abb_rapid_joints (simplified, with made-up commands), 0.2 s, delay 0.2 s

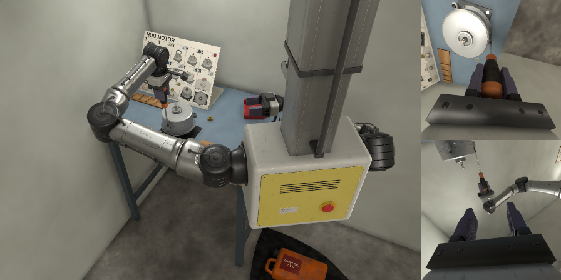R joints 47 28 -56 111 109 -33 -48, 452 60 1008, -2 100 0, -100 -2 0, 56. L joints 106 65 -94 99 99 -99 97, 502 403 1066, 0 0 -100, -89 46 0, 29. Torso joints 274. Base. Camera -666 279 1922, 72 -3 -69, -9 -100 -4
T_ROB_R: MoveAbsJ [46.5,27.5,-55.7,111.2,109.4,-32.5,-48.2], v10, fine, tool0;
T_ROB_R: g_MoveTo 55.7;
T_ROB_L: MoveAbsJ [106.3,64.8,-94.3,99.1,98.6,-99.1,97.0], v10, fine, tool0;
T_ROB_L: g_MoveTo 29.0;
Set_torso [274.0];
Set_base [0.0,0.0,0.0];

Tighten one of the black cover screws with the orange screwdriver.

T_ROB_R: MoveAbsJ [46.6,27.6,-55.7,111.2,109.3,-32.5,-48.0], v10, fine, tool0;
T_ROB_L: MoveAbsJ [105.0,64.7,-92.8,99.1,98.2,-99.5,45.2], v30, fine, tool0;
T_ROB_L: g_MoveTo 23.1;
Set_base [0.2,-0.1,0.0];
